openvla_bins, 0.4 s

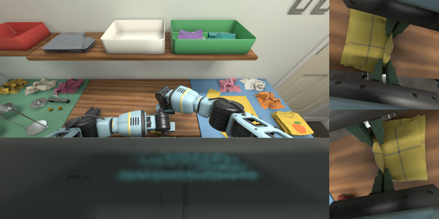R 16 62 739, 10 67 73, -99 1 12, 3. L 10 127 691, 10 32 94, 99 0 -10, 10. Base. Head 0 54. Camera 1434, 0 -58 -81

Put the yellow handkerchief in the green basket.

128 126 125 128 128 128 11 128 126 126 128 127 128 12 128 128 128 128 128
